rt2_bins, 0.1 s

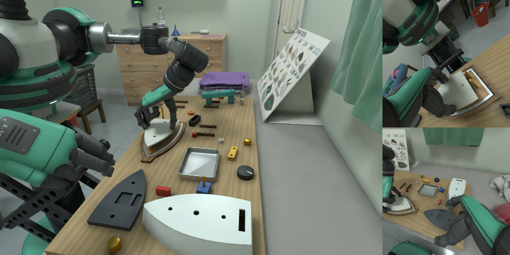R 419 -290 155, -17 57 -81, 98 1 -20, 82, tips 15 -2 124, 24 96 126, 6 95 125, -10 40 66, -22 39 60. L 444 1 65, -2 -2 -100, 100 2 -2, 65, tips 14 -8 124, 23 -87 126, 6 -89 126, -10 -43 56, -22 -42 51. Base. Camera 669 -533 364, -21 85 -48, 98 21 -4

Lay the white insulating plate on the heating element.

0 128 128 128 128 128 128 37 128 128 128 128 128 128 128 128 128 128 128 128 128 128 128 128 128 127 128 128 128 122 128 128 128 128 128 128 128 128 128 128 128 128 128 128 128 128 128 128
